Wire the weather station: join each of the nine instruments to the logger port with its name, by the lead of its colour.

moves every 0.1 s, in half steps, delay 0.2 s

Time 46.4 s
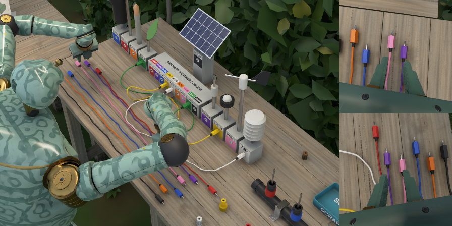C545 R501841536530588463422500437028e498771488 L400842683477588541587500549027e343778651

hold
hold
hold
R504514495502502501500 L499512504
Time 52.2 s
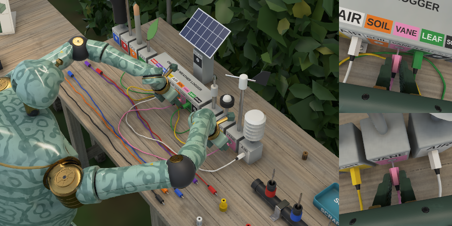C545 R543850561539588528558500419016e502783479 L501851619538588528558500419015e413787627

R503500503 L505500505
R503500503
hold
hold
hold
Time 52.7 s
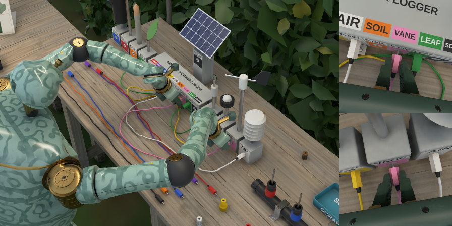C545 R544850562538588527558500419016e502784480 L502851620538588527558500419015e413787626

R510500507 L513500512
R519500514 L520500518
R522500517 L524500519
R526500520 L529500523
R522500517 L525502522
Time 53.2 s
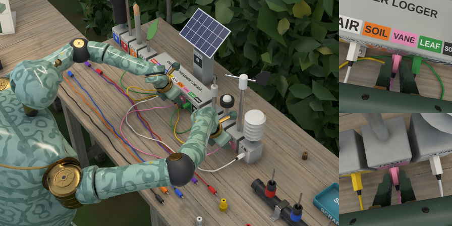C545 R545850563538589527558500419016e502784482 L503850620537589527558500419015e414788625

R519500514 L519500516
R509500505 L509500507
R497500497 L498500499
R495500496 L496500499
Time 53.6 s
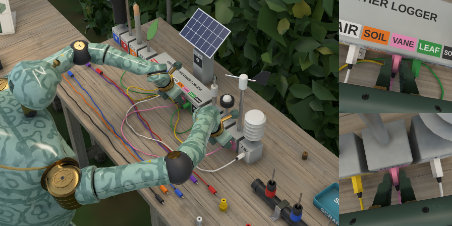C545 R545850563537589526558500419016e501784484 L504850621537589527559500419015e415789624

L496500499
hold
hold
R496498499500500500512 L498500499500500500512
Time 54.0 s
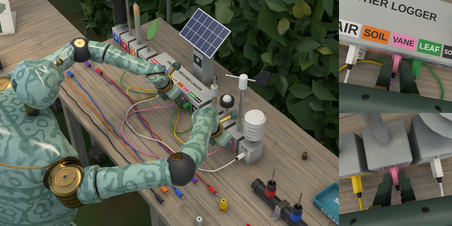C545 R546850563539588528558500419016e502784481 L504851621539588527558500419015e414788626

hold
hold
hold
R497494497 L497492497
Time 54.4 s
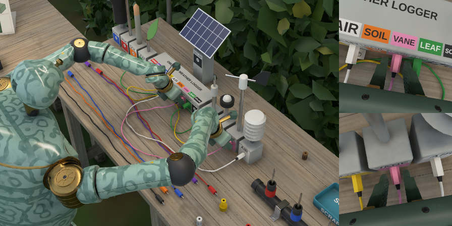C545 R545850563539588528558500419028e502784481 L504851621539588527558500419027e414788626

R491482493 L491480493
R488470484500504500500 L481468493500496500500
R485462471500510500500 L472462490500490500500
R489464458500518500500 L464468494500480500500
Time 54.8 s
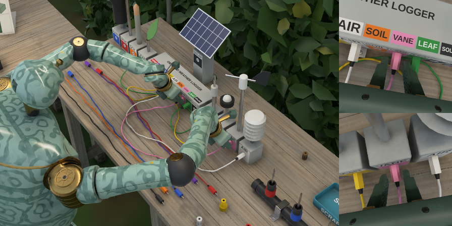C545 R544848562539588527558500418028e502783480 L502848620539588528558500419027e413786626

R497476445500526500500 L461478499500472500500
R504488439498532499500 L460488503500466500500
R507492436498534499500 L457494505499462502500
R506492435500536500500 L457496507499462502500
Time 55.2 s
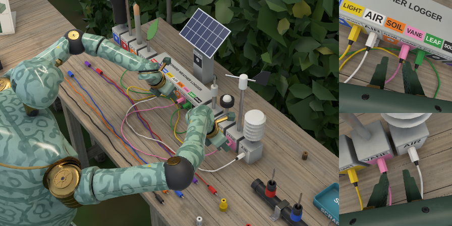C545 R543842552543588521545500411028e501778473 L495842620534588534571500430027e410780628

R506494433500536500500 L457496505500462500500
R506492433500536500500 L455498504500462500500
R506494435500536500500 L455498506499462502500
R506494435500536500500 L457496507499462502500
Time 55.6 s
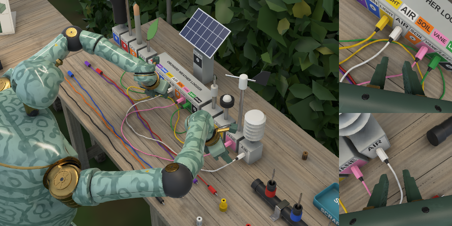C545 R544840538547588509519500402028e499776466 L485842621523588542588499453027e409776628

R504494433498536499500 L457498505499460502500
R504492433498536499500 L455500504500460500500
R504492435499534502500 L456498502500462500500
R504492435500534500500 L455498504499462502500e494502507
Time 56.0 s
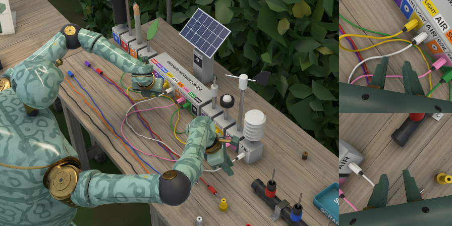C545 R545839523548588496492500400028e498775459 L476842622509588546598500481027e408774628

R504494435498536499500 L455498504499462502500
R504494435500536500500 L455500504500462500500
R504492435500536500500 L456500502500462500500
R504492435498536499500 L456500502499462502500
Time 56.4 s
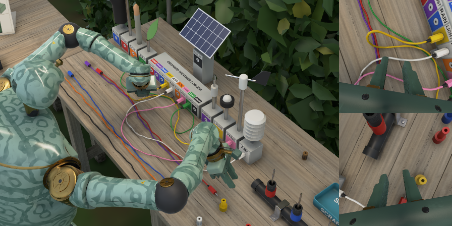C545 R546838509544588484466500406028e496775452 L466841623496588547599499510027e407774629

R502494434498536499500 L456500502499462502500
R501494436500536500500 L456500502500462500500
R503492437500536500500 L456500500500462500500
R503492437498534499500e493510479 L458502501499462502500
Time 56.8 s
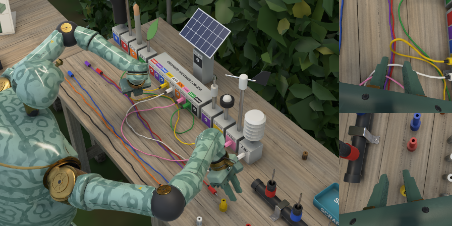C545 R547837495539588473442500419028e494775447 L457842624482588544592500538027e405773631

R502494440498534499500 L460502501499464502500
R499496450500528500500 L466502501500470500500
R499494465500520500500 L475500499500478500500
R500496479500512500500 L485500500500488500500
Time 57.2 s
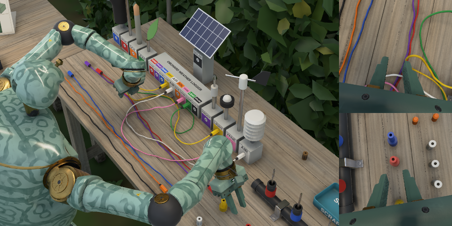C545 R548836481530588463423500436028e492777442 L448842625471588537578500562027e401774634

L494500500500496500500
hold
hold
B500501500
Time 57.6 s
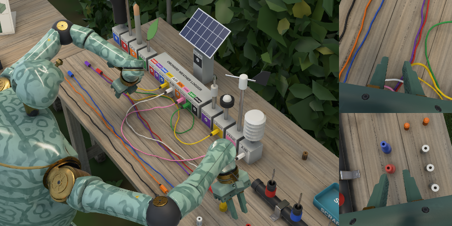C545 R548835477527588462418500442028e491777440 L446842625468588535573500568027e400775636

B501507500
B504519500
B507533500
B509545500
B510553500
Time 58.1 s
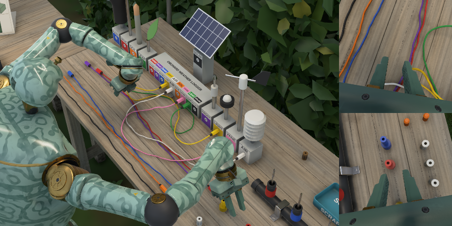C545 R546836482527588462418500442028e489777443 L444842629468588535573500568027e398775639

B511558500
R498498499 B511558500
B511556500
B510550500
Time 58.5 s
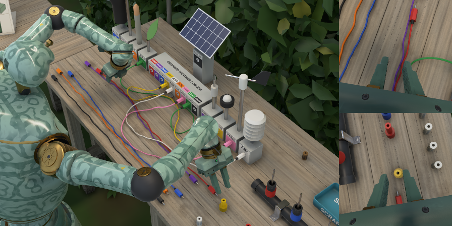C545 R535835504527588462418500442028e480777464 L433842651468588535573500568027e389775660

B508540500
B505528501
B503515500
hold
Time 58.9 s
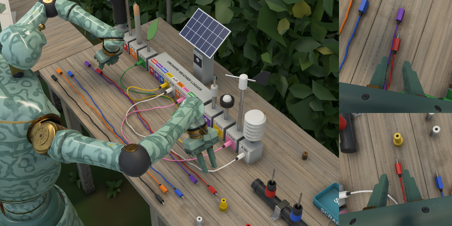C545 R527835524527588461418500442028e471777484 L425843671468588534573500568027e380775680

hold
hold
hold
hold
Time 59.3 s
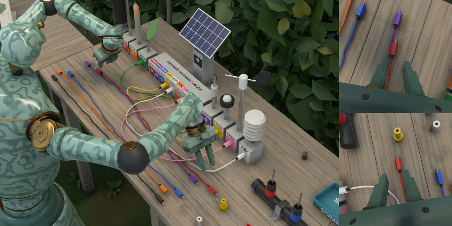C545 R526835525527588462418500442028e469777488 L424842672468588535573500568027e378775683

hold
R501502498
R499512496 L497506503495500505500
R500526492 L494514507489500511500
